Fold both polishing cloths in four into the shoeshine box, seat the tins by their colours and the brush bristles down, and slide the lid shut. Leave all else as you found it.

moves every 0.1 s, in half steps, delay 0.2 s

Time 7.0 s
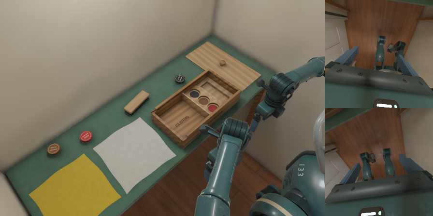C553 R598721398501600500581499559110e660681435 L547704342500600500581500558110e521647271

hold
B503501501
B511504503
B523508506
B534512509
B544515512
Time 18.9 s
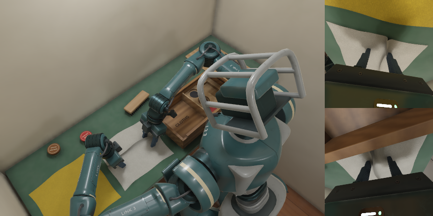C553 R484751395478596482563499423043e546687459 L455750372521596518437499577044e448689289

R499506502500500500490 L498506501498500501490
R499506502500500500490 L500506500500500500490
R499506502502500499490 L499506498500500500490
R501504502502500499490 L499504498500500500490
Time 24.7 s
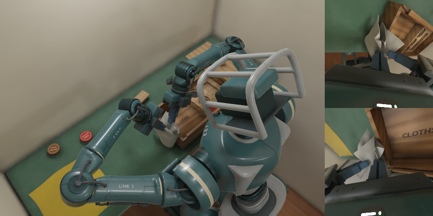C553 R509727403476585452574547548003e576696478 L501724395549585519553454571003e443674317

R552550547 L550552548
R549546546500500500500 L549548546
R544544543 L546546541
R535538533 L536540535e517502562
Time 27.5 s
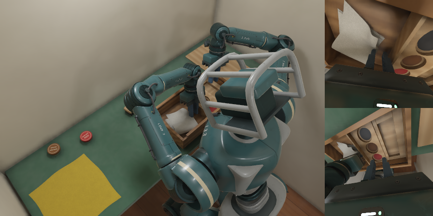C553 R555720451498594466582521553020e626694476 L533745425510595472573512568020e481669387

L497446497501498502500
L474438483503486503500e478454463
L445448462504474507500e457446442
L424462448505466509500e442450426
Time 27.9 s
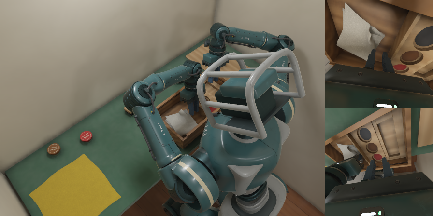C553 R555720452498594466582521553020e626694476 L533740425510596472572512568020e481666386

L418476441503464510500e442458419
L413482441503460511500
L411482439503460511540
L411486439503460511540
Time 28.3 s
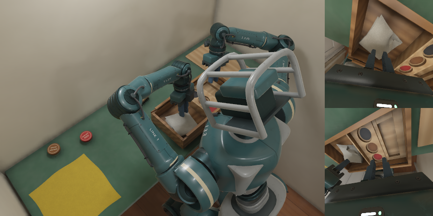C553 R555720451498594466582521553020e626694476 L519731415510597478555514583020e470656371

L411490439503458510540e459480399
L411494439505458509540e467484397
L411496439505456509540e468494395
L411498439505456509540e471504396
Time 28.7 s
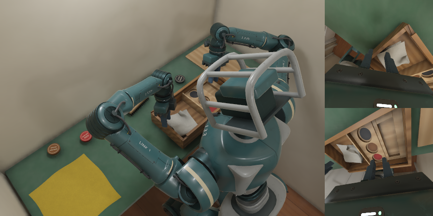C553 R555720451498594466582521553020e626694476 L501728402509598483526514596039e460650350

L411500439504456507540
L413502439504456507534e468538393
L413504439505456509500e462568394
L409508440505458509500e464584396
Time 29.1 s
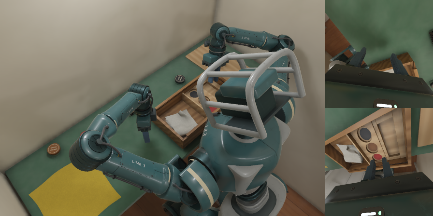C553 R555720451498594466582521553020e626694476 L482728389508599490494510599075e454651327

L409512440504462507500e476588405
L411518439504466505500e489582409
L411522439503468503500
L411526439505468503500
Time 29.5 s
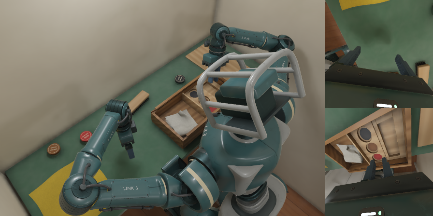C553 R555720451498594466582521553020e626694476 L464729376505600496464505593100e447667305

L413526441503470503500
L418526443503472503500
L429522450503476503500
L453514468501484502500
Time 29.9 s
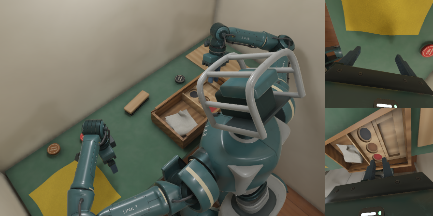C553 R555720451498594466582521553020e626694476 L446735363504600501443501582100e449682288

L477506486
L493502496
hold
hold
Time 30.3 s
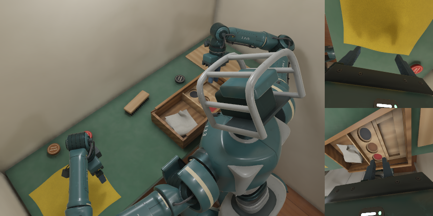C553 R555720451498594466582521553020e626694476 L436738356503600503433500574100e452688282

hold
L501522502
L503546503
L502556501
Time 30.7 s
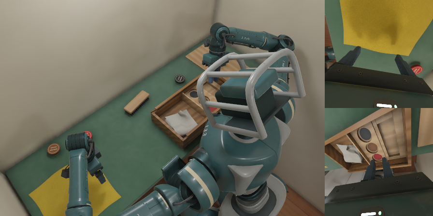C553 R555720451498594466582521553020e626694476 L435738356502600503433500575100e452689282

L501552502e496520501
L500540500e499512502
L502528499e499506502
L500510500501500502500
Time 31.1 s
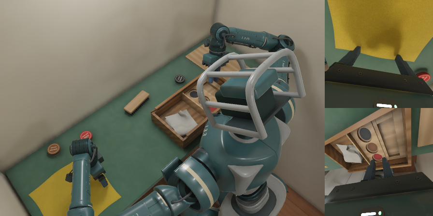C553 R555720451498594466582521553020e626694476 L436749356503600502433500575100e452691282

L505504503
L523504522500498500500
L546504542
L560506553
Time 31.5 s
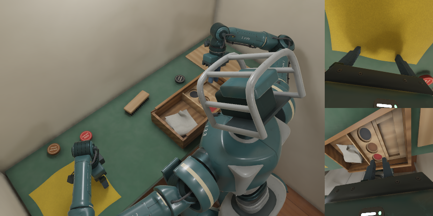C553 R555720451498594466582521553020e626694476 L436751357502600502433499574100e451692282

L565506556
L565506558
L566506559e478468567
L568506559502498499500e482466570
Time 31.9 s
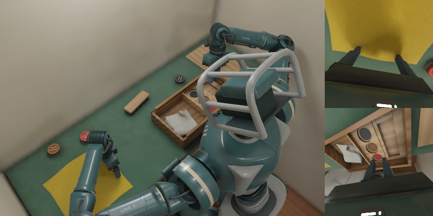C553 R555720451498594466582521553020e626694476 L448751367501600502433500574100e447687291

L565506558
L566506559
R495500497500502500540 L566506559
R471500481501514498540 L565506558
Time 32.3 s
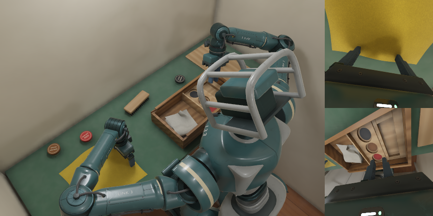C553 R555720451498594466582521553020e626694476 L461751379501600501432500573100e443681306

R445500462504530493540 L565506558e501480585
R426500447505540490540 L561506557504498499500e506480584
R419500439507544489537 L557506552
R416500437507546489500 L537506533502498499500
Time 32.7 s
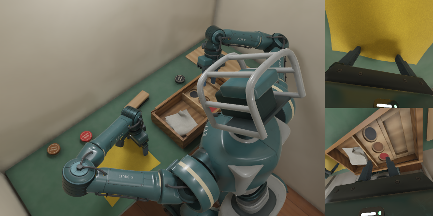C553 R548720446496595468590517541043e620693478 L474751391502600501432500573100e442676323

R416502437507548489500 L514502512
R414502436505548490500e394462494 L501480502
R414502438505548490500 L492454494502500499490
R415504440507548489500 L472442475502500499476
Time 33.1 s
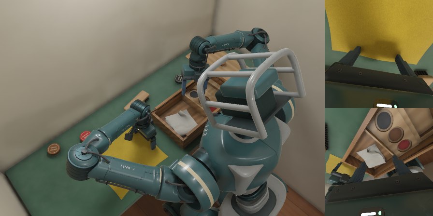C553 R530720433495597476599508509076e599688480 L480751397502600502431500573100e443674334

R414508438507548489500 L451450454
R415518440506546492500 L433468439501500498500
R418526441507544496500 L428484434501500498500e501524393
R420534443506542498500 L427494432501500498500e509528397
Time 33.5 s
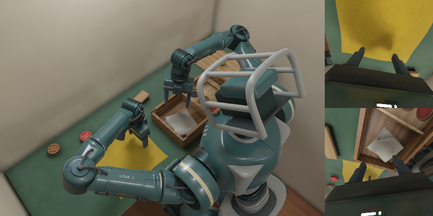C553 R512722420495598483597500475076e575680475 L473740390502600503432499573076e443673323

R423540444506540498500 L425494431501500498500
R423544446506538498500 L424494429
R423544446506538498500 L425494431501500498500
R429542450504536499500 L430496435
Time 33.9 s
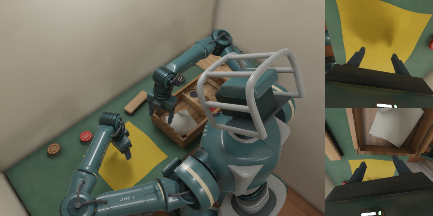C553 R495729407494599489585499447076e556677465 L457738375505600505432499573076e445679301

R437538456504532499500 L437496444
R458524473502520501500 L460496464500500500500
R479512487501510502500 L482498482
L494498495
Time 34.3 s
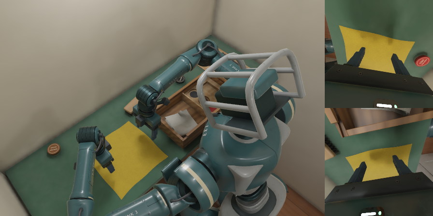C553 R481737397494600494570500429076e541678451 L443738362506600506432499573076e450688286

hold
hold
hold
R484522490490498509500 L514524511509498489500
R471542480482496518500 L525546522517498480500
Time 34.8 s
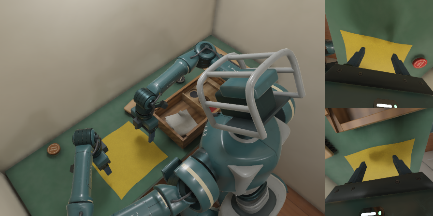C553 R480738396493600494568500427076e539679449 L442737361506600506432499573076e450689284

R471554481480496518500 L525558522516498478500
R479552485486498515500e504536513 L519554515514498483500
R489544493492498509500 L511542509
R497530497 L504530501
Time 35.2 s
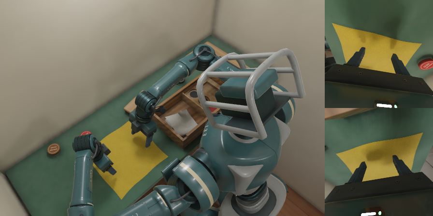C553 R476745393484597484569500428076e539686452 L446745365516598515431500572076e451692283

L500516500
hold
L500508500499500498500
hold
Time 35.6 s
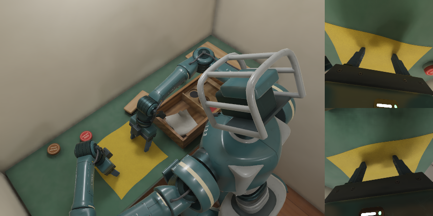C553 R474751392480596481570500429076e539689453 L447751366519596519430500572076e451693282

hold
R498506501500500500490 L502508499499500498490
R498506499500500500490 L502506501499500498490
R496506501502500501490 L502506499500500500490
R498506501502500499490 L500506500498500501490
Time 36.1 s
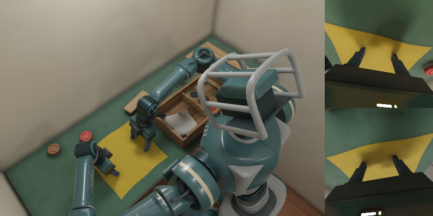C553 R475751392481596480570499429073e540690453 L447750366519596519430500572072e451693282

R499506502502500499490 L500506500498500499490
R497506503502502499490 L500506500499500498490
R499506502502500501490 L499506498500500500490
R499506502502500501490 L501506498500500500490
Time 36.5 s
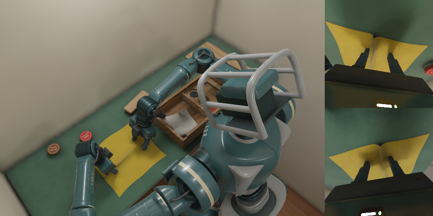C553 R474751391481596480570499429054e539690452 L447750366519596519430500572052e451693282

R499506502500500500490 L499506498498500499490
R499506502500500500490 L499506498498500499490
R499506502502500499490 L500506500500500500490
R499506502502500499490 L501506498500500500490
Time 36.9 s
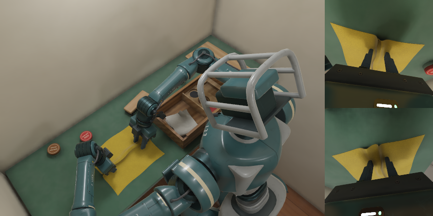C553 R474751391481596480570499429035e539689452 L447750366519596519430500572033e451693282

R499506502502500499490 L499504498499500498490
R499504504502500499491 L499504498498500499491
R499504502502500499492 L499504498498500501493
R501504502500500500495
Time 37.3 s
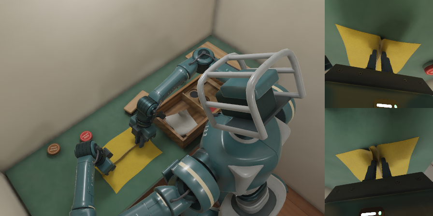C553 R474751391481596480570499429016e539690452 L447750366519596520430500572014e451693282

hold
hold
L500504500499500498495
hold
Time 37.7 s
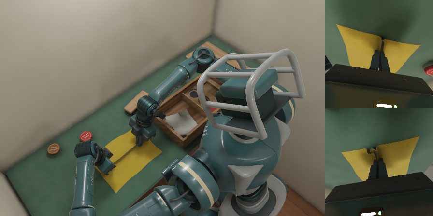C553 R474751392480596480570500429003e540689453 L447750366519596519430500572004e451693282

hold
R502472499 L499472498
R502440499501502498500 L499438498e502484501
R501410502502502499500 L498408501
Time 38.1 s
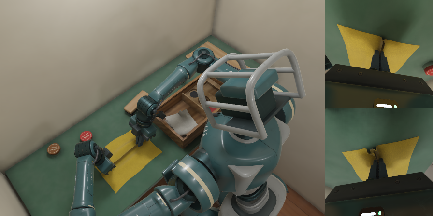C553 R474751392480596480570500429003e540689453 L447750366520596519430500571003e451693282

R502400501502498499500 L500398500500502500500
R507406502506488505500 L507406502505514503500
R516422504509474510500 L516422506511528507500
R523444508513460517500 L528444510518540511500
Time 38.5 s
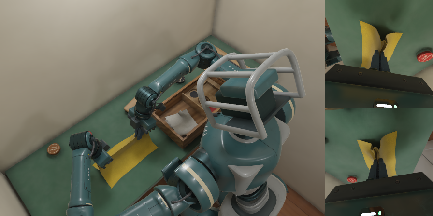C553 R474735392480596481570500429003e541681452 L447734366520596519430500572003e451690282

R530464510515450521500 L539464518523550514500
R533480511513446523500 L547480525526556511500
R533490511511444524500 L553490532526558509500
R535494512509444524500 L560494538526558505500
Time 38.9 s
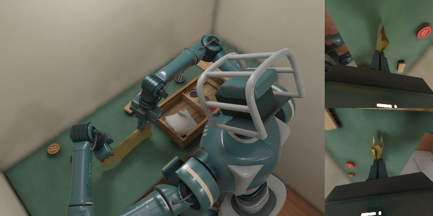C553 R479722394474595483585515450003e546675455 L453721368518595526453486587003e452688282

R535494512505444524500 L565494543526558503500e492486515
R533494511503444522500 L568494544525556501500e490478524
R532494509500442521500 L570494546523558499500
R530496508498442515500 L570496544516560497500
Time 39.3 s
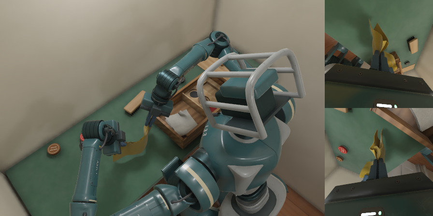C553 R486720396465591477594533489003e554679464 L465719376526590534493467594003e451687284

R527496506498440509500 L567498542509562495500
R525496505499442504500 L560496540507560496500
R522496504499448504500e506522507 L552496534505554496500
R514498504499466502500 L534498523504534499500
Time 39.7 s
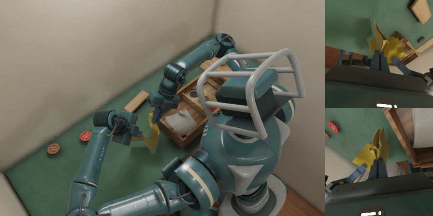C553 R492719398468586461586544527003e561687470 L479718385541586530532456584003e446681295

R507500502500484500500 L517500509502516499500
R502500499500494500500 L505500503
hold
hold
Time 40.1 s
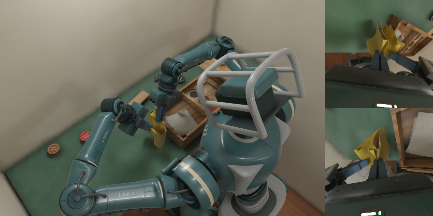C553 R496718399478585453575546548003e562690471 L487717390549585520552453571003e443677307

hold
hold
hold
hold
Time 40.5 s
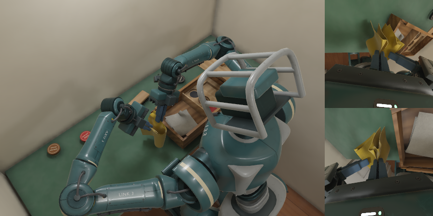C553 R496718399478585453574546549003e562690471 L487717390549585520553453571003e443677307

hold
hold
hold
hold
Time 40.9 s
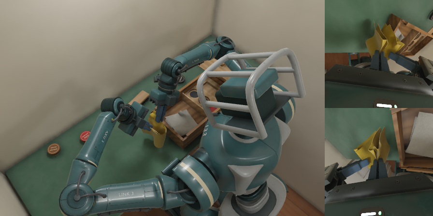C553 R496718399478585453574546548003e562690471 L487717390549585520552453571003e443677307

hold
hold
hold
hold
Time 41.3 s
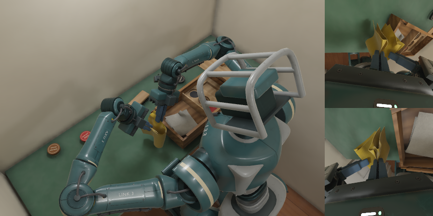C553 R496718399478585453574546548003e562690471 L487717390549585520552453571003e443677307

R518516518 L517510516500502500500
R536530535 L537522533e496486543
R550542550498502501500 L552532547e498480561
R555544552 L557536552
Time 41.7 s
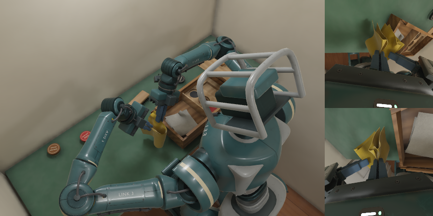C553 R497719400478585453574546549003e564691472 L488718391550585520553453571003e443677308

R558546554 L559540551502500501500
R558544554500500500500 L557540552
R557542552 L555540552
R552538549e584516508 L555540550e512496580
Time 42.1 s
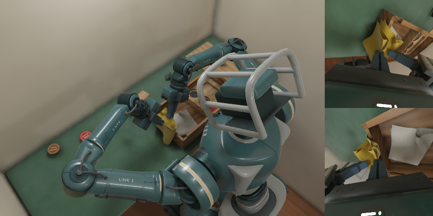C553 R508729411477585452574547547003e580699479 L500726402549585519553453571003e442674323

R550538548 L554540546e517494578
R549538544 L549538544e517498570
R540536536500500500500 L538534537e515504558
R526528525500500500517 L526528524e512506540
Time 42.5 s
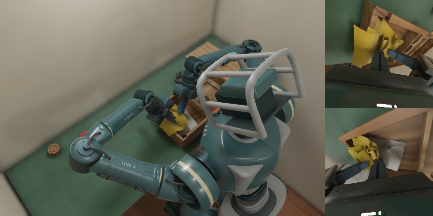C553 R520737421477585452574547547003e597703481 L511734413549585519553453570003e445673340

R512514511 L512514511
R503504503 L503504503
hold
R501498502 L500500500499502502500
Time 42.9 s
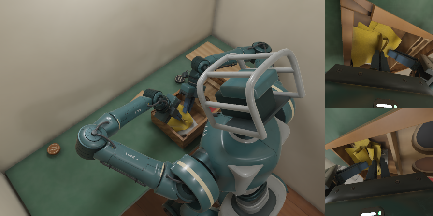C553 R526743427477585452574547547016e607706480 L517740418549585519553453571003e447674350

R509486510 L506500507488506510500
R518468518 L514498512475510522500
R529444527 L520498519467512531500
R539426532502500499500 L523496520462514534500
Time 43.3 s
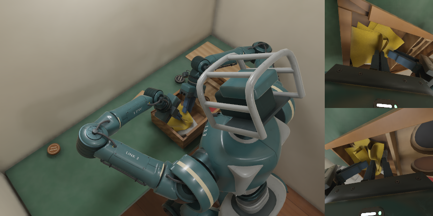C553 R526742428477585452575547547020e608705480 L518740419547587516555457571003e448673352

R556432546506500492500 L522498518462514534500e589474594
R569450556511500482500 L520504517466512533517e590482584
R578464564514500477500 L517508516471510530500e581494569
R580468566515500475500 L514508512478508523500e569504555
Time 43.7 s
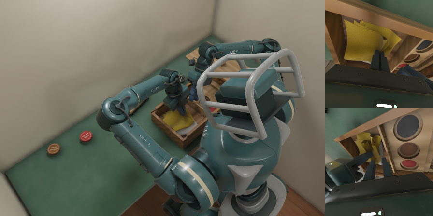C553 R535729435478586454576544548020e616700479 L522739423526596488569490572003e464666372

R574474559514500477500 L509506508488504514500e540504530
R558480547511498480500 L503504503e516502510
R533488528 L506504507e508502506
R512496511503500495500 L514504512501500498500
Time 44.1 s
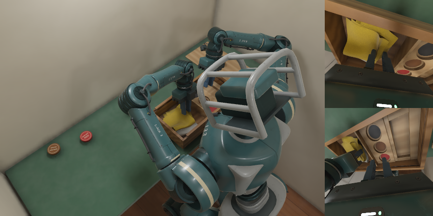C553 R551721448493593463581527552020e624695477 L525741425509595471573514567020e478666384

R502502501 L517504516
L515504514501500498500
L509502510
hold
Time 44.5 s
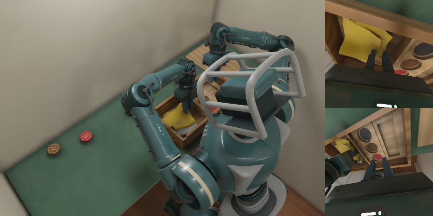C553 R555720452498594466582521552020e626694476 L527742427510595471573513568020e480667386

hold
hold
L501472502502500499500
R495500504502500499540 L501442502502498501500
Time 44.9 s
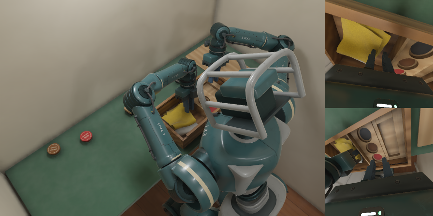C553 R555720452498594466582521552020e626694476 L529742429510595471573512568020e481668387

R475500520506498500540 L490422495506480507500
R450500542512498498540 L476418482507462510500e487432450
R430504559518498499540 L463418474511446516500
R420508568523498499532 L457426467513436517500
